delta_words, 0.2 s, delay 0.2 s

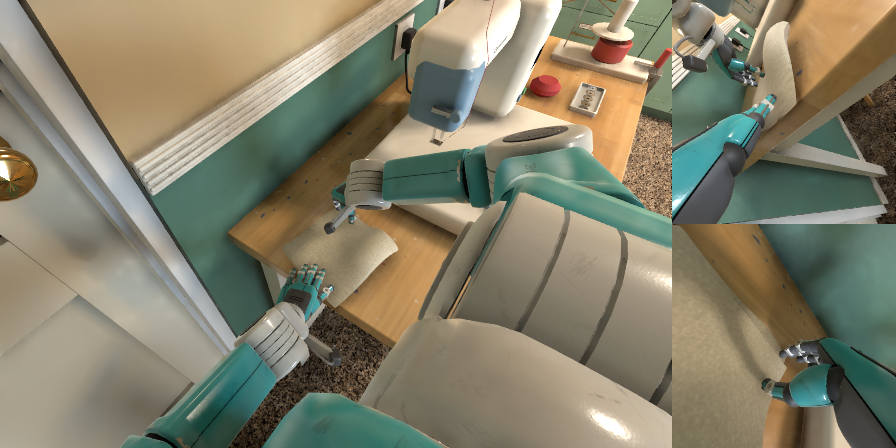R 23 480 392, 18 98 4, -52 6 85, 35, tips 12 21 83, 14 60 83, 3 72 83, -9 74 79, -19 70 67. L -45 506 221, -3 99 16, -26 14 -96, 20, tips 37 -68 49, 17 -95 64, 3 -101 68, -12 -95 65, -26 -81 56. Head -55 52. Camera 1253, 0 79 61, 100 0 0

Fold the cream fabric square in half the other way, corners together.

R right 1 tipnear 1 cw 1 tipright 1 close 4t500504500i500499500r500500500l500501499 L close 1t499500501i500500501m500500500r500500500l500500500 E500499
